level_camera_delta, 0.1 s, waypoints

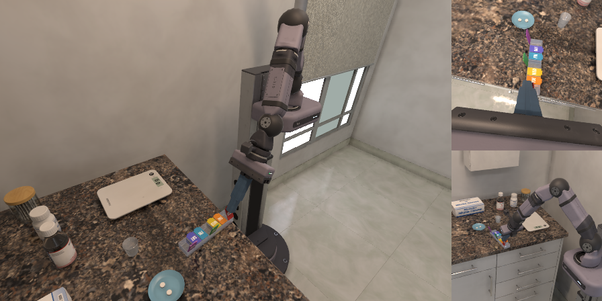R 31 538 518, -38 86 -35, -68 -1 73, 0. Camera 607, 1 54 84, 100 -2 0

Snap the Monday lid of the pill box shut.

R484511516501503499501
